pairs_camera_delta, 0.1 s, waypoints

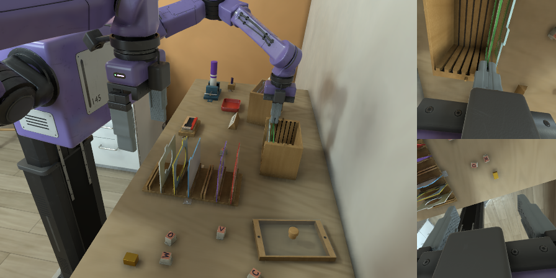R -109 -20 498, -3 84 53, -33 50 -80, 94. L 221 -68 982, -3 84 54, -98 -13 14, 2. Base. Camera 593, 4 -84 -53

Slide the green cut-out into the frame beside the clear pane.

R: position x=-1 y=+0 z=+0 | L: position x=+0 y=+1 z=+1 rotation rx=-0.5 ry=-0.7 rz=-0.1 grip=+24 | base forward=+0 left=+0 turn_left=+0.0
